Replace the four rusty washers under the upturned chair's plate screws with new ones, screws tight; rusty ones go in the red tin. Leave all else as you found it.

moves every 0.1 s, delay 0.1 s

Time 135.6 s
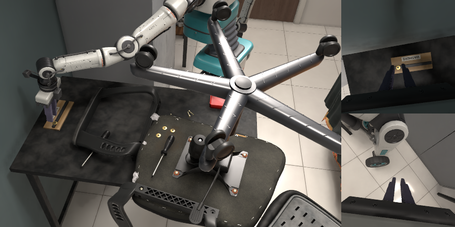C546 R592851708473596489441492580018e622714730 L384765499485599503516499599026e462697528

L500500499
hold
hold
L499506500
L499511499
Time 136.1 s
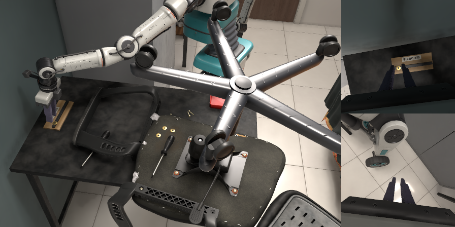C546 R592851709473596489441492580018e622714730 L384765499485599503516500599026e462697528

L499509499500501500500
hold
L500501500
hold
hold
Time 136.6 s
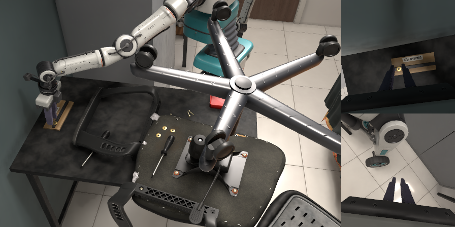C546 R592851709473596489441492580018e622714730 L384768498485599503517500598026e461697530

hold
L500502501
L501505501
L501506500
L500505499
L500504500
